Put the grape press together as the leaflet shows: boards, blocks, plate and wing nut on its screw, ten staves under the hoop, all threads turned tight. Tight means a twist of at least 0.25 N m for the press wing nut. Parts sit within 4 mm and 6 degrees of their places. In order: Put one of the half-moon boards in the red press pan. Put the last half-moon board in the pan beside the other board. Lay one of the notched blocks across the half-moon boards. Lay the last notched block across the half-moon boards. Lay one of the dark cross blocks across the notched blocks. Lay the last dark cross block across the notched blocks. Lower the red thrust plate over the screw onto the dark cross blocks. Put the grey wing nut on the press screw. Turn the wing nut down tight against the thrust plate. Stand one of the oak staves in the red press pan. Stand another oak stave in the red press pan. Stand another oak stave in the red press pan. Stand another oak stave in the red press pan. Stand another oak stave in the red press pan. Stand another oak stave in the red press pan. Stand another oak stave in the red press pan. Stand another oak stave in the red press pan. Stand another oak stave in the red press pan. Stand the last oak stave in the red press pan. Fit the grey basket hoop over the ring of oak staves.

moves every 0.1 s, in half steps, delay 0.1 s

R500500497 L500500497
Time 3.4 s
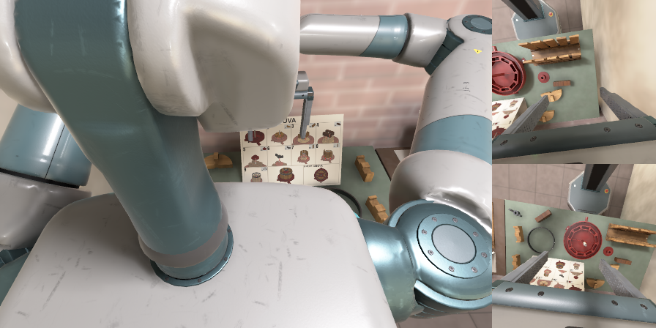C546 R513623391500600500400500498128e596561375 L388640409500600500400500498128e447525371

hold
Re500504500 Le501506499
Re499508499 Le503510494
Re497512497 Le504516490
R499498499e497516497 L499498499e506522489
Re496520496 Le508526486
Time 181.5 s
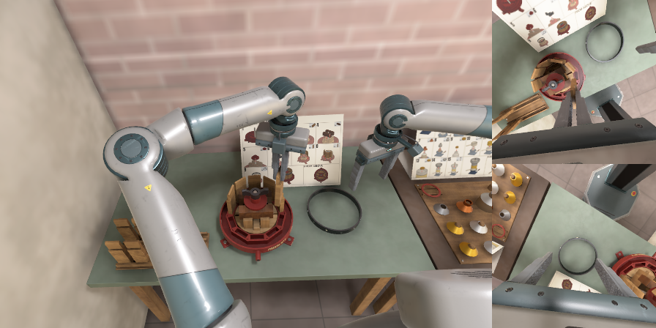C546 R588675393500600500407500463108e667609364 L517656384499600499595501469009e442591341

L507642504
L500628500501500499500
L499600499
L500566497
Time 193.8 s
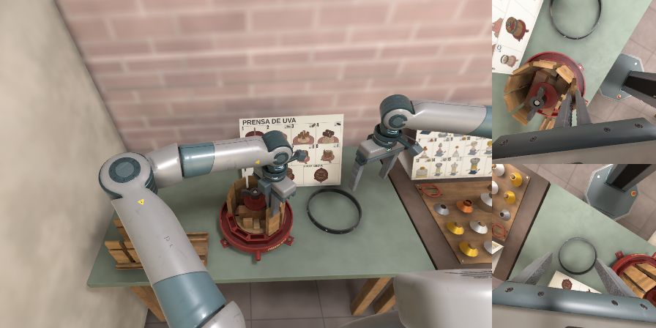C546 R587675393500600500407500463108e667609364 L510684374500600500560500420009e432608342

L500516497
L499516499
L499516499
L499516499
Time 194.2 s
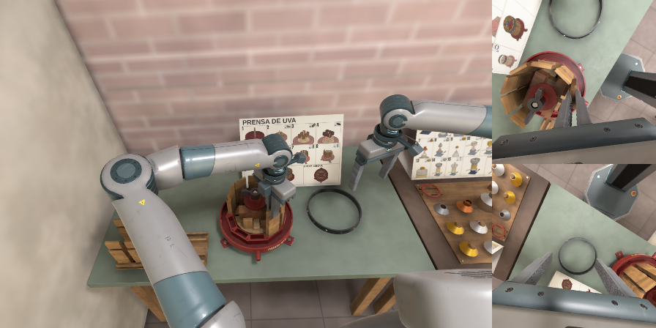C546 R587675393500600500407500463108e667609364 L510687374500600500560500420009e432610343

L500516497
L500516497
L500516497
L500516497
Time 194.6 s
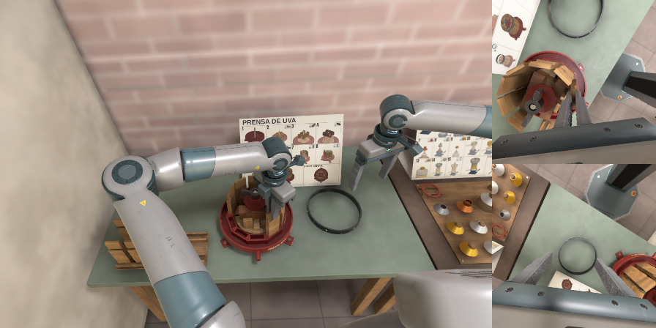C546 R587675393500600500407500463108e667609364 L510690374500600500560500420009e432612343

L500516497
L500516497
L499512499
L500500497
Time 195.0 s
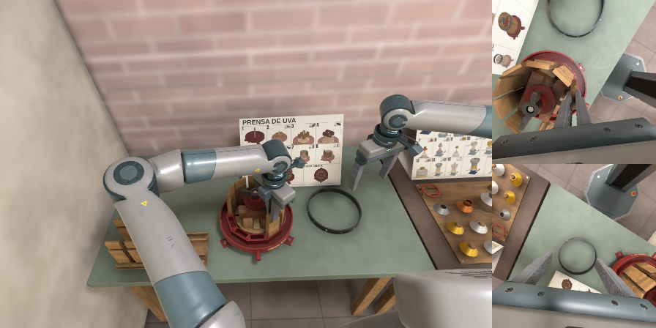C546 R587674393500600500407500463108e667609364 L510691374500600500560500420009e432613344

hold
hold
hold
hold
hold
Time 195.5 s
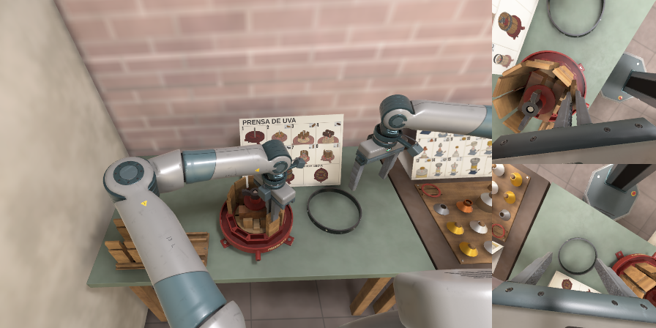C546 R588675393500600500407500463108e667609364 L511691374500600500560500420009e432613344

L500502500500500500523
hold
L500500500
L499500499
hold
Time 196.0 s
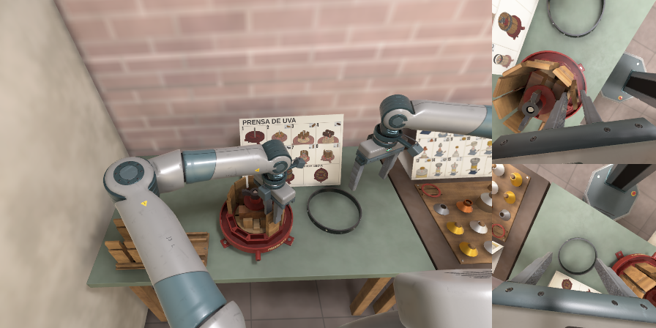C546 R587674393500600500407500463108e667609364 L510691374500600500560500420032e432613344

hold
L500496497
L500484497
L500468497
L494444497
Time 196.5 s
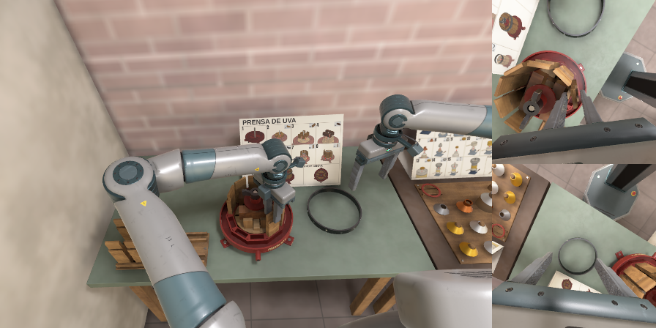C546 R587675393500600500407500463108e667609364 L510689374500600500560500420032e432612343

L482424496500502500500
L445420491500506500500
L402428486500510500500
L363456481499516501500e401496409
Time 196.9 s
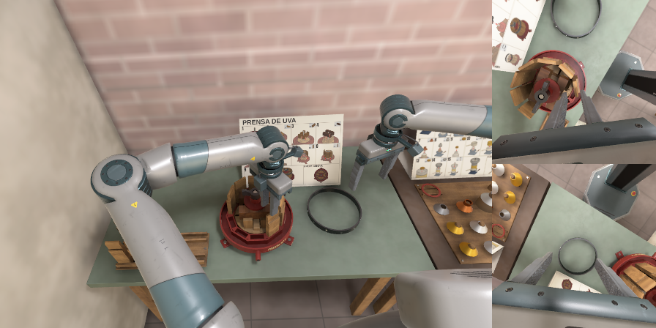C546 R588675393500600500407500463108e667609364 L506679373500600500558500419032e430607340

L338482477499522501500
L330506474499528501500
L327518474499532501500
L327524474500534500500e405550382
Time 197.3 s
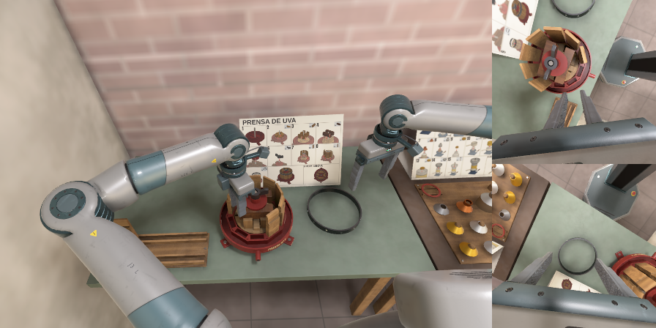C546 R587675393500600500407500463108e667610364 L481675370500600500548500412032e413609324

L326528475499534501500e415548381
L326530475499534501500e426544381
L326530475500532503500
L326528475500532503500
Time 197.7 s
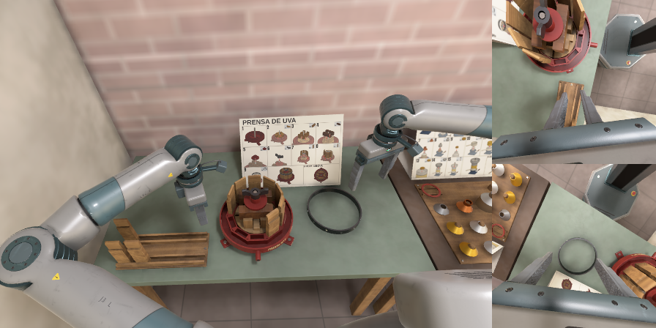C546 R587675393500600500407500463108e667609364 L453679366501600500530500405032e398617305

L327528474500534503500
L327528474500534503500
L329532475501532501500e473532415
L331542475500526503500
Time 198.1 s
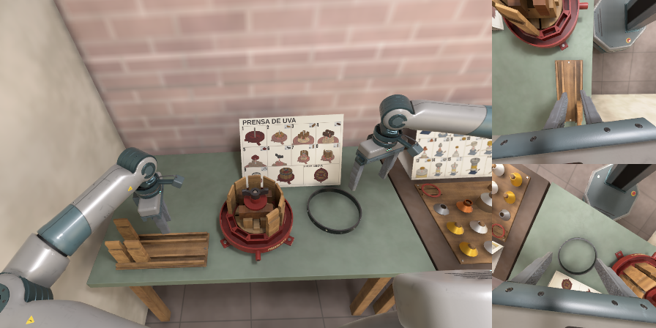C546 R587674393500600500407500463108e667610364 L422684362501600500510500400032e389626284

L340552478500520503500
L375570482
L414582488
L455580492
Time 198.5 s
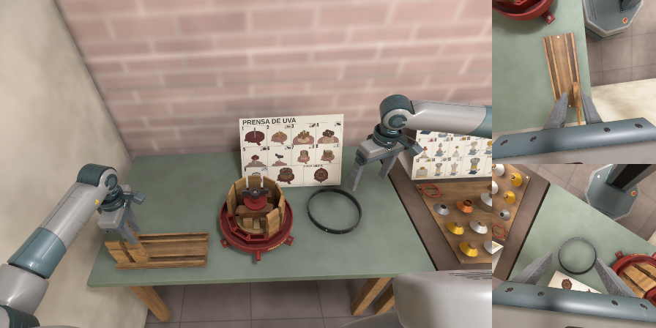C546 R587674393500600500407500463108e667610364 L401693359501600500501500400032e388630276

L480566497
L496542499
hold
hold
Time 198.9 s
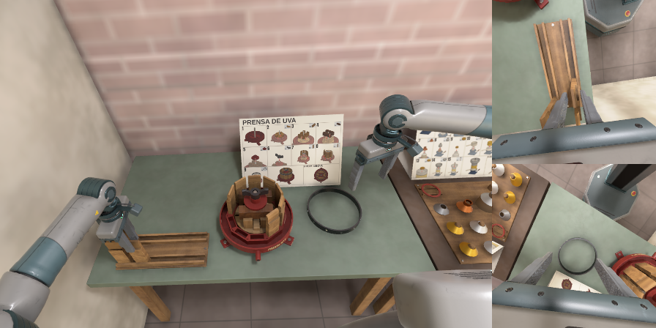C546 R587674393500600500407500463108e667610364 L397703358500600499501499400032e387633274

L501502499
hold
hold
L501500499500500500468
hold
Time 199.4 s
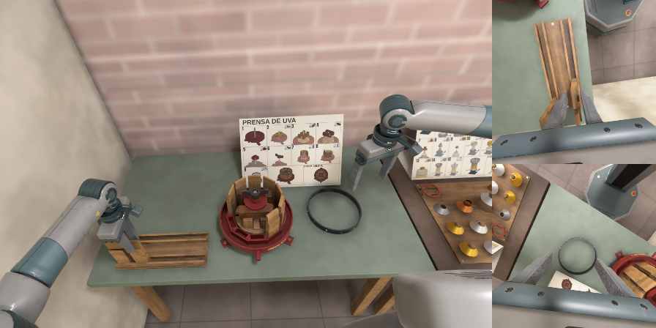C546 R587674393500600500407500463108e667610364 L397703358499600500501500400030e387633274

hold
hold
L501490499
L501474499
L506444500
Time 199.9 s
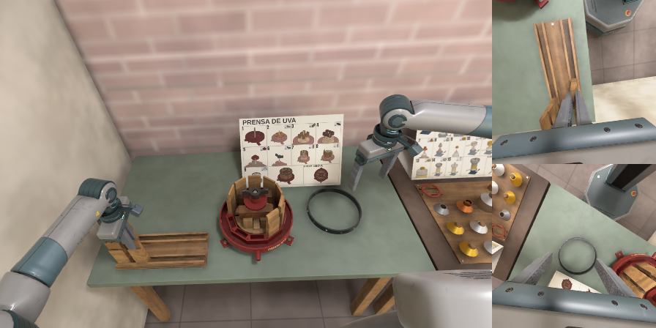C546 R587674393500600500407500463108e667610364 L397702358499600500501500400009e387633274

L517410500e503474508
L540382502e504464513
L572366506e509456531
L603366509e513452546
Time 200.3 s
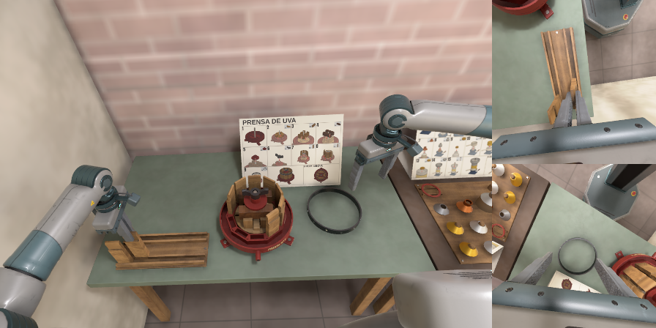C546 R587674393500600500407500463108e667609364 L400688359500600500501500400009e387630275

L629374511e519444561
L644384512
L653392512
L656398512
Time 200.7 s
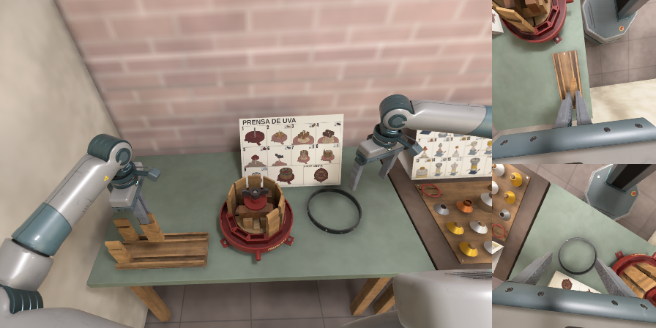C546 R587674393500600500407500463108e667609364 L420668361499600500501500400009e390622283

L657400514500502497500e546428587
L657400514e555422590
L660400513e563416590
L660400513e573414591
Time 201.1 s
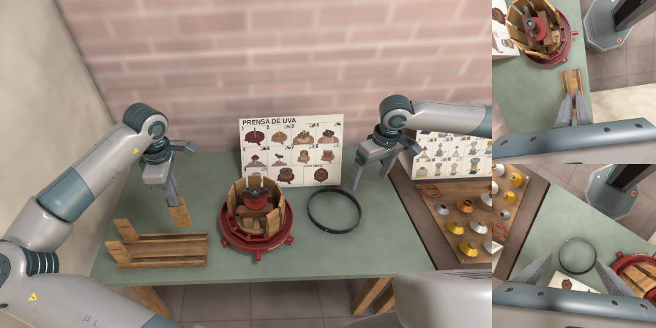C546 R587675393500600500407500463108e667610364 L445652364499600500501500400009e396611296

L660402513e585408588
L660406513e594394575
L664416515e604394571
L660454513e598416568
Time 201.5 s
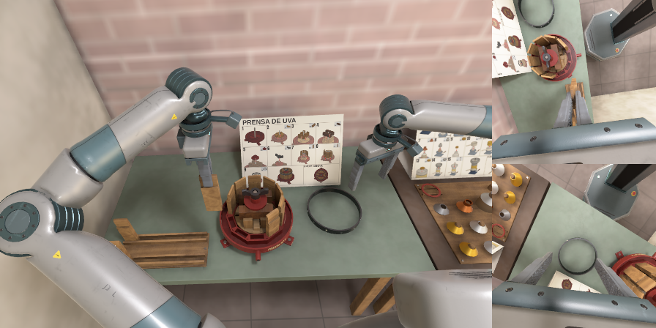C546 R587674393500600500407500463108e667609364 L474634367500600500500500400009e413591313

L647508512e586454570
L619572510e557496564
L584626506e528534558
L548662502e503562548
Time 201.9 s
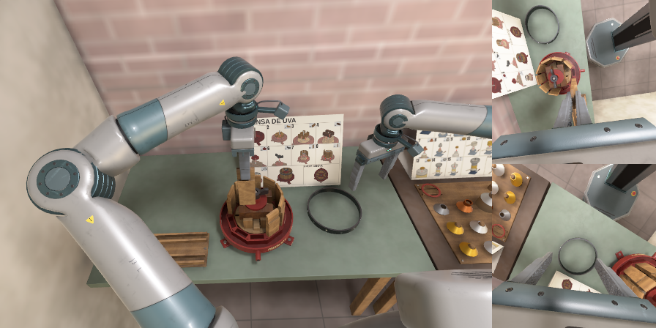C546 R588675393500600500407500463108e667609364 L493637369499600500500500400009e424585322

L521680498e485592544
L508680497
L501670496
L501642496
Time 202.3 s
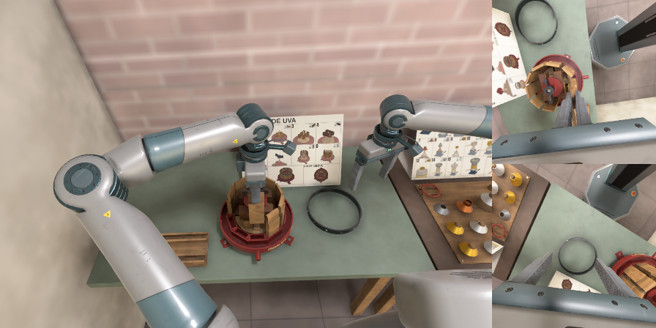C546 R587675393500600500407500463108e667610364 L497668370500600500501500400009e422601331

L501606496
L500568497
L500536497
hold
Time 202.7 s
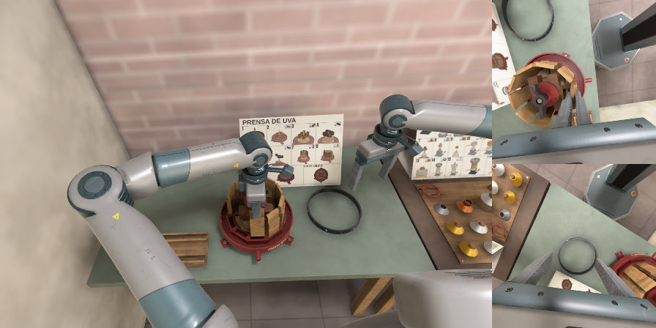C546 R587674393500600500407500463108e667610364 L498682370500600500500500400009e421609333

hold
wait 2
L499502499
L497506497501498501500
L496510499
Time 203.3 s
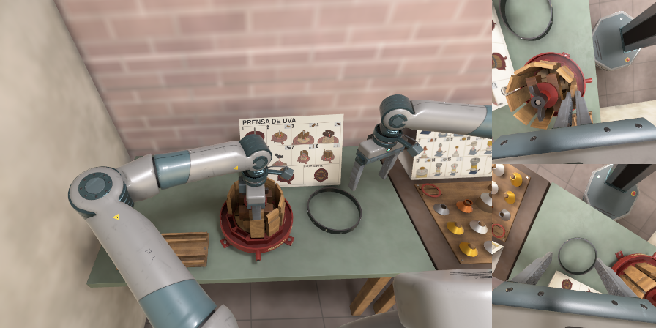C546 R587674393500600500407500463108e667610364 L497683370500600500500500400009e421609333

L497512497
L499514499
L500516497
L500516497
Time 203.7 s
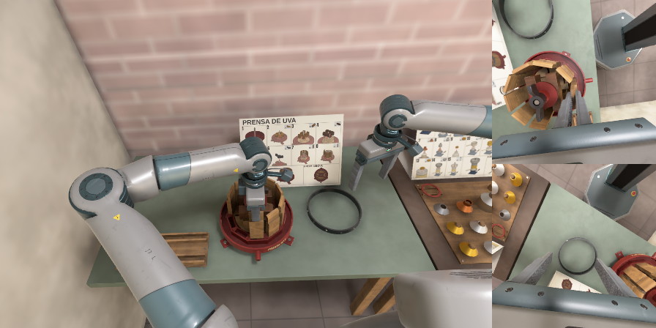C546 R587674393500600500407500463108e667610364 L497685370499600501501501400009e421610333

L500516497e503500503
L500516500e503500503
L500516500501500501500
L500516500
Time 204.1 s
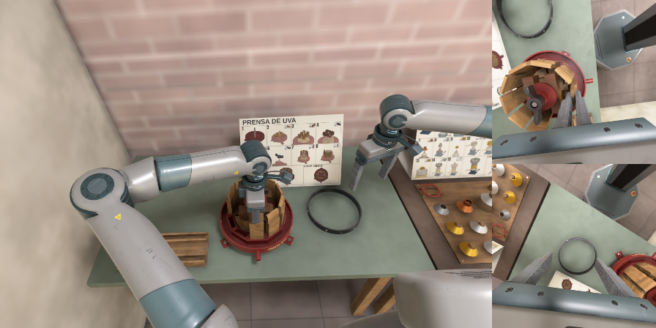C546 R587674393500600500407500463108e667609364 L497688369499600500501500400009e421610334

L499516499
L499516499
L499516499
L499516499
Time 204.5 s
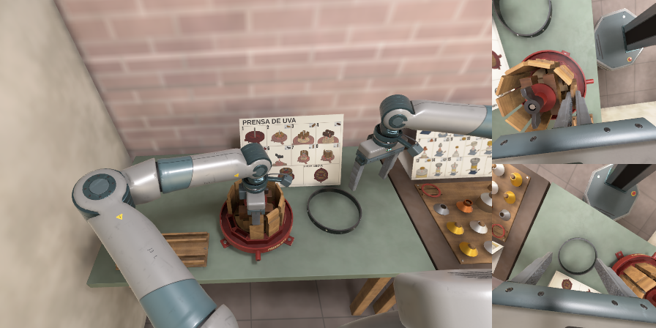C546 R587675393500600500407500463108e667609364 L497690369499600500501500400009e421611334

L499516499
L499512499
L500500497500500500500
hold
hold
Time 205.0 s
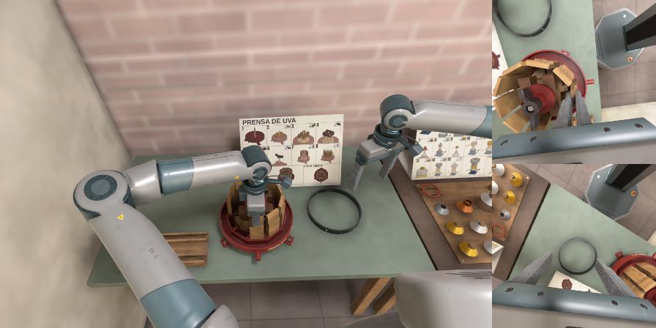C546 R588674393500600500407500463108e667609364 L497691369499600500501501400009e421613334

hold
hold
hold
L500500500501500501523
hold
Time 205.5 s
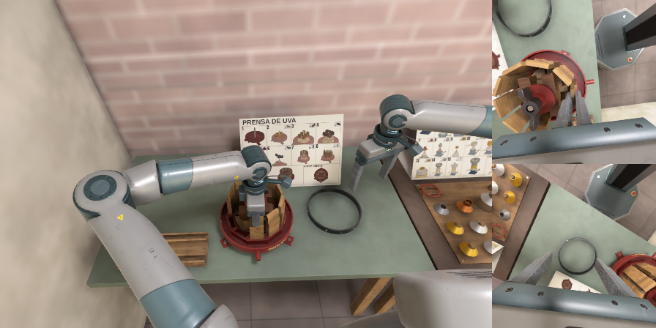C546 R587674393500600500407500463108e667609364 L497691369500600500501500400009e421613334

hold
hold
L500500497
L500490497
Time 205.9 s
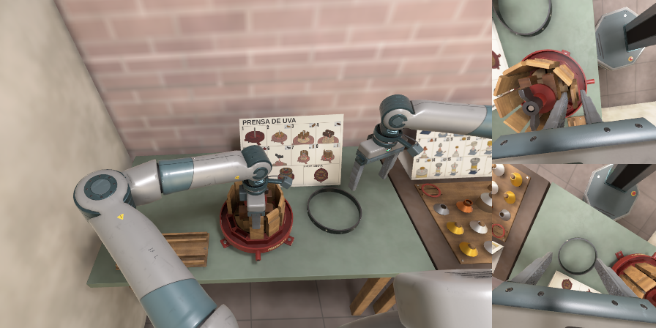C546 R587674393500600500407500463108e667609364 L497691370499600501501501400032e421612334

L500476497
L496452499
L490428499
L459420502
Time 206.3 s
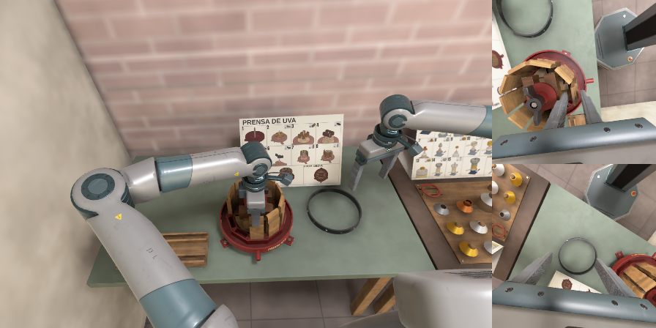C546 R587675393500600500407500463108e667609364 L497687370499600501501501400032e421611334

L418422507e453474440
L374446509e431494419
L345472511e420516408
L329498512e420534405
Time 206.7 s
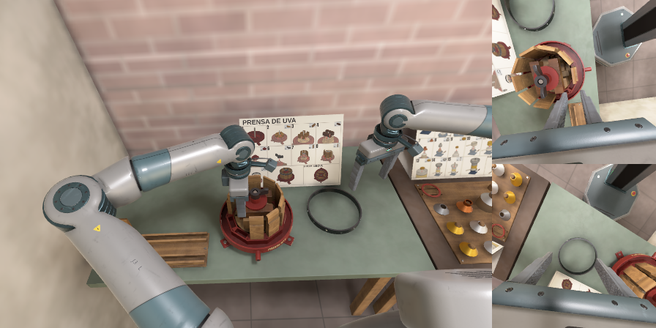C546 R588674393500600500407500463108e667609364 L483675371499600501501501400032e415606325

L325514514499500501500e425542408
L325524514e434542410
L323528512499500501500
L323528512
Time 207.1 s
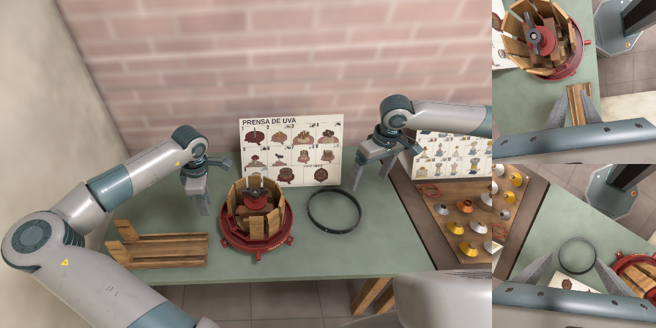C546 R587674393500600500407500463108e667610364 L456677373500600500501500400032e402612310

L322528514
L322530514
L322530514e475526451
L322530514e483520463
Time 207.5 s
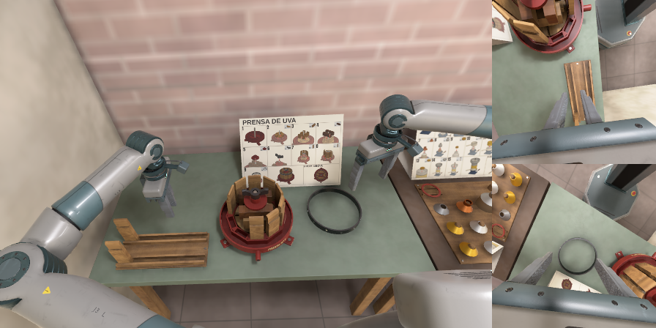C546 R587674393500600500407500463108e667610364 L423682376500600500501500400032e394621296

L323532515e488516475
L326538515
L330548514
L356562510
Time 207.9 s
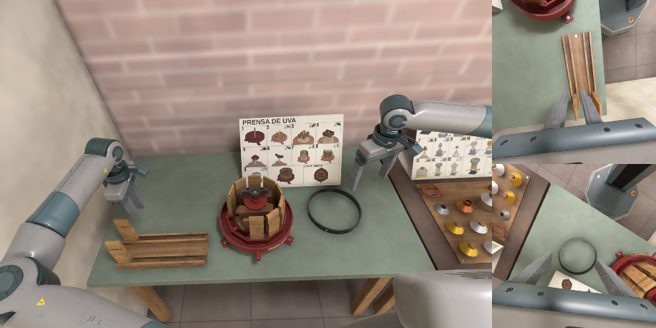C546 R587674393500600500407500463108e667609364 L399686378501600500501500400032e393623293

L395580507
L438582506
L470574505
L490552504
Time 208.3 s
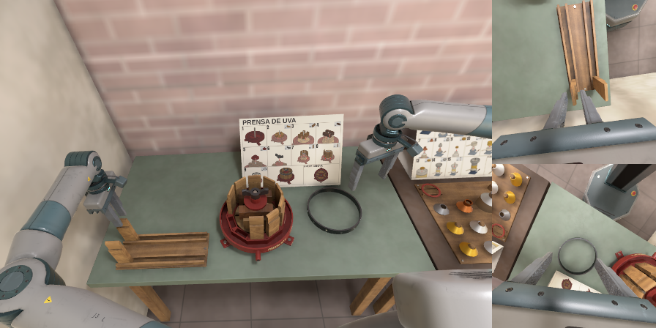C546 R587674393500600500407500463108e667609364 L382699379500600500501500400032e392629295

hold
L501512499
hold
hold
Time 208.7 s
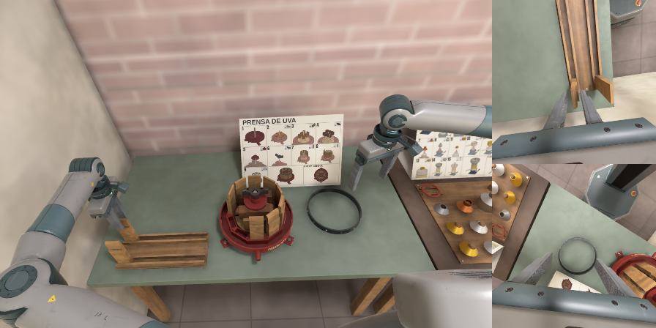C546 R587674393500600500407500463108e667609364 L381703379499600500501500400032e392630295

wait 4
L503498500
hold
hold
L501500499
hold
hold
L501502496499500499468
hold
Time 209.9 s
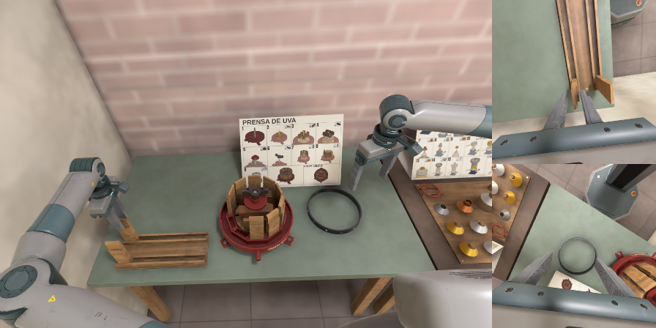C546 R587674393500600500407500463108e667609364 L381703379499600500501500400032e392630295

hold
L501500496501502499500
hold
L501498496
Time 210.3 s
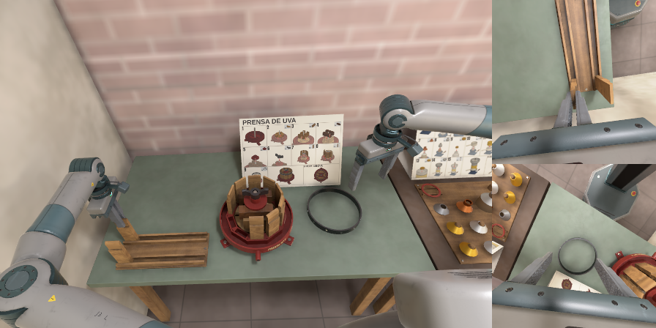C546 R587674393500600500407500463108e667609364 L381703379500600500501500400009e392630295

L501484499
L504462499
L513424498e503468503
L528392497
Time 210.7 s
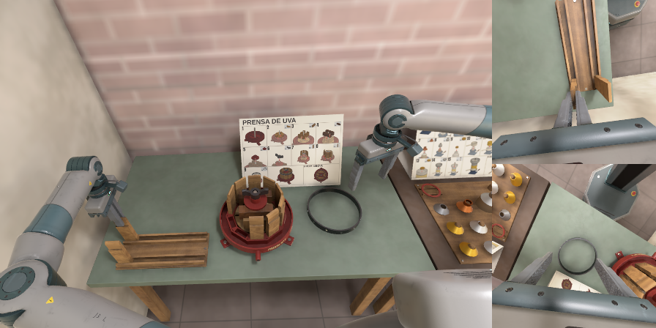C546 R587674393500600500407500463108e667609364 L381700379500600500500500400009e392629294

L559370496500506500500
L590364493499510501500
L620370491499518501500
L640380488497522500500e516446515
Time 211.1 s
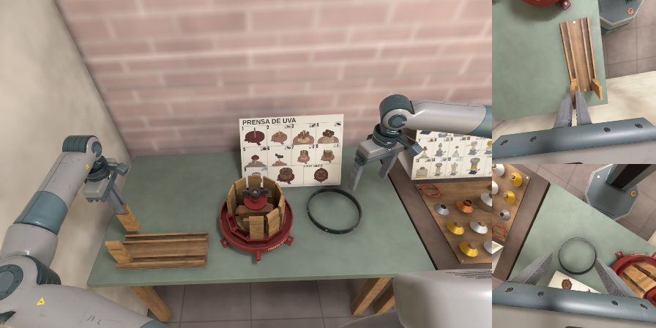C546 R587674393500600500407500463108e667609364 L391680379500600501497501400009e393623294

L651388488499526499500
L657396488499528499500
L661400487499530499500
L661402487499530499500
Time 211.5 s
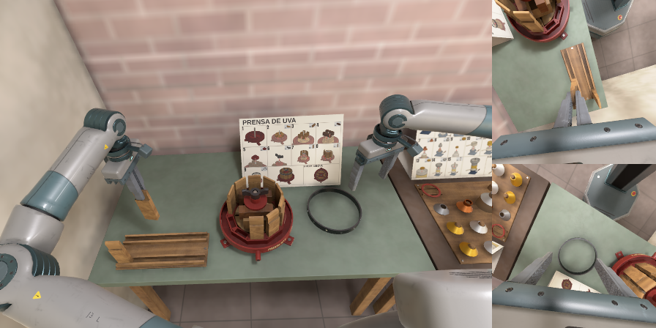C546 R587674393500600500407500463108e667609364 L415662377499600500483500401009e395614296

L661400487499530499500e543436550
L662400488499530499500e550430555
L662400488499530499500e559418554
L664402487499530499500e569408553
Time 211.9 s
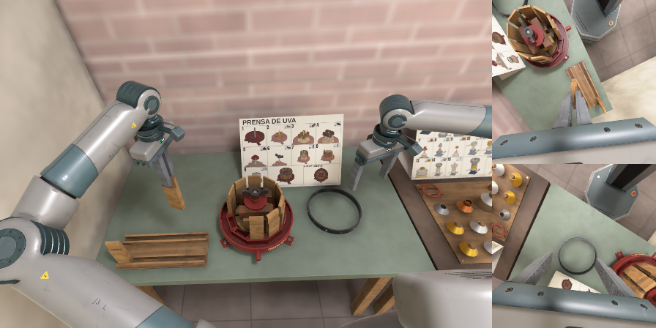C546 R587674393500600500407500463108e667609364 L443644376499600500465500406009e403602306

L667410487499530499500e576408551
L668428488499528499500e580420556
L660478488500526497500e570450557
L641534490500524497500
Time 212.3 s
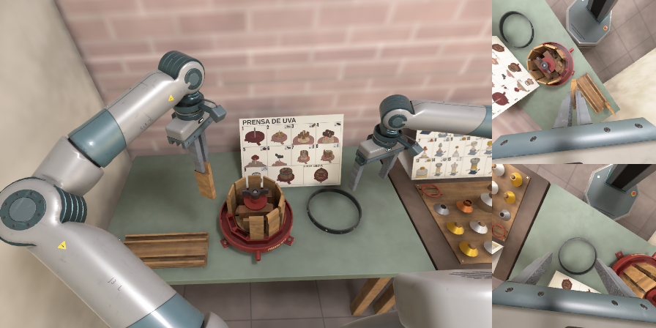C546 R587675393500600500407500463108e667609364 L466632375499600500452499412009e412590312

L605598490501520499500
L571644493500514497500e505550544
L538674495499508499500e488570536
L518684496e481588534
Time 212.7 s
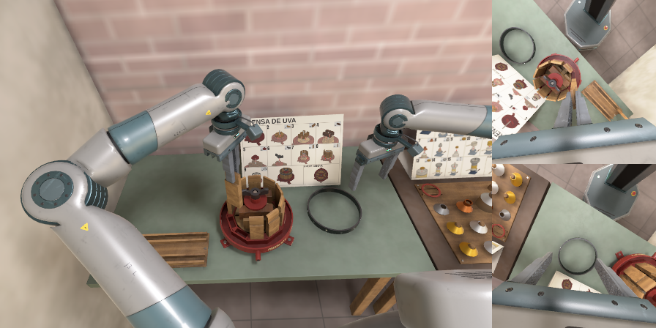C546 R587674393500600500407500463108e667610364 L484650374499600500443500418009e418593322

L507678496e475596529
L501662496e478590523
L500626497e485568516
L500590497
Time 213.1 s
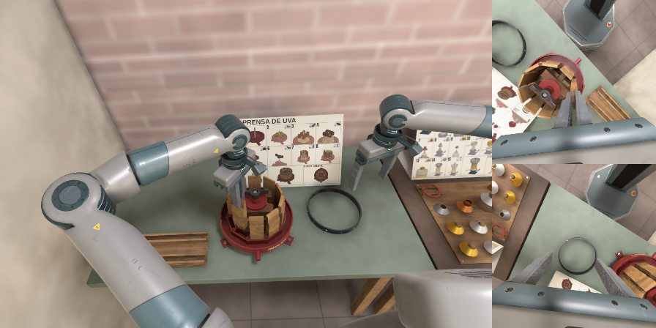C546 R587674393500600500407500463108e667609364 L485677374500600499442499418009e415607326

L500550497
L500524497
hold
hold
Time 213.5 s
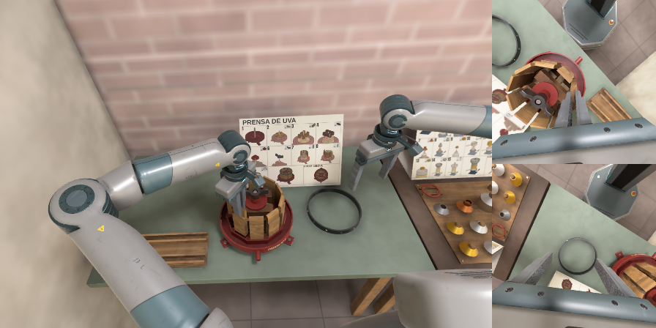C546 R587674393500600500407500463108e667609364 L485683374500600499442499418009e414610327

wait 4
L500502497
hold
hold
L500502497503500500500
L499504499504502501500
L499508499
